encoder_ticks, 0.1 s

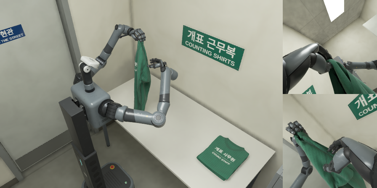R joints 54 68 -23 103 141 -53 41, 543 -72 676, -47 87 -16, 88 47 -1, 50, tips 17 16 123, 27 82 125, 6 83 124, -16 82 121. L joints 72 42 -6 83 131 -68 -30, 546 33 825, -7 -87 -49, 4 49 -87, 0, tips 17 -45 120, 25 -60 124, 6 -59 124, -13 -55 121. Torso joints 840. Base. Camera -460 -1176 1668, 48 59 -65, 75 -66 -4
2662,2823,1789,3219,3650,1448,2516,50,17,16,123,27,82,125,6,83,124,-16,82,121,2868,2525,1981,2994,3540,1278,1702,0,17,-45,120,25,-60,124,6,-59,124,-13,-55,121,840,0,0,2048

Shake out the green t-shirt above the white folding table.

2662,2826,1785,3243,3644,1468,2529,49,17,15,124,27,80,125,6,82,124,-16,81,121,2869,2526,1982,2994,3541,1277,1703,0,20,-63,111,24,-44,118,6,-53,121,-13,-56,121,840,0,0,2048
